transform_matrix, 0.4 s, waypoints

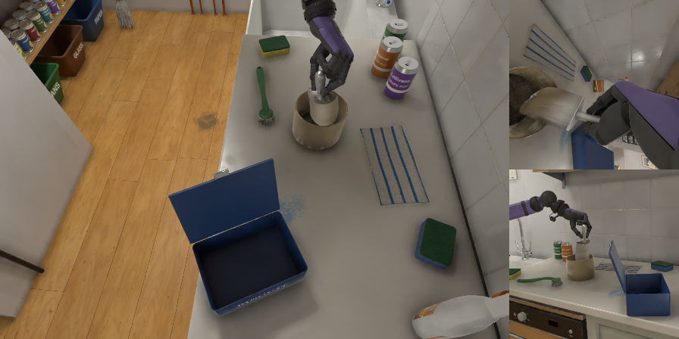R 574 426 213, 52 -30 -80, 51 86 1, 10, tips 16 34 122, 24 60 122, 6 59 123, -8 29 64, -17 31 57. Base. Camera 1107 345 710, -53 -7 -85, -10 99 -3
matrix: -0.682 0.512 0.522 0.574 0.412 0.859 -0.303 0.426 -0.604 0.009 -0.797 0.213; gripper: 0.010; thumb: 0.016 0.034 0.122; index: 0.024 0.060 0.122; middle: 0.006 0.059 0.123; ring: -0.008 0.029 0.064; little: -0.017 0.031 0.057
base: 0.000 0.000 0.000

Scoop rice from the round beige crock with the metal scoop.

matrix: -0.697 0.544 0.467 0.578 0.463 0.839 -0.287 0.425 -0.548 0.017 -0.836 0.169; gripper: 0.000; thumb: 0.018 0.055 0.113; index: 0.022 0.050 0.120; middle: 0.006 0.051 0.119; ring: -0.008 0.029 0.063; little: -0.016 0.030 0.059
base: 0.001 0.000 0.000
